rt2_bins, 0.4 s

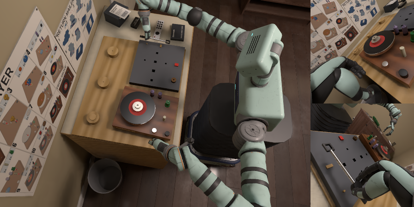R 619 -315 114, 1 0 -100, -24 97 0, 15, tips 13 23 105, 20 51 106, 5 51 105. L 456 306 165, -4 -13 -99, -95 33 -1, 36, tips 12 -15 104, 17 -63 105, 4 -64 105. Base. Camera 488 503 1095, 2 -39 -92, -99 -15 4

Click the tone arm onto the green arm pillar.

0 117 152 160 128 128 102 254 128 128 128 128 128 128 128 128 128 128 123 128 128 128 128 143 128 128 128 128 128 128 128 128 128 128 128 128
